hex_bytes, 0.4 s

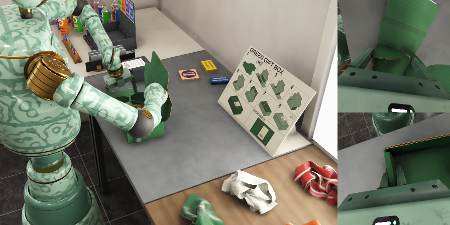R -134 1062 1295, -38 92 -12, -35 -2 94, 14. L -208 1013 1527, 17 98 5, 90 -18 40, 106. Base. Camera 1903, 0 59 81, 100 1 0

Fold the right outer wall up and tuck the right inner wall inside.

80A81873C800800800DF880080267D7FD810801005800802803
